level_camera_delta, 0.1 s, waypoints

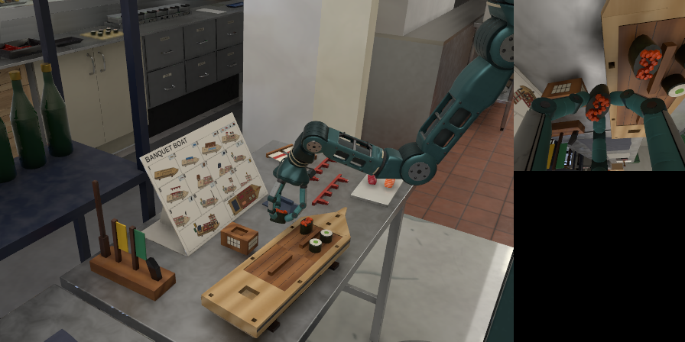R 78 710 1113, -25 92 -28, 30 -21 -93, 30, tips 0 -24 153, 20 12 152, -20 12 152. Base. Camera 831, 1 46 89, 100 -2 0

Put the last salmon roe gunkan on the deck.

R533490451536436484485t500506498i497495498m504496498 B500500501
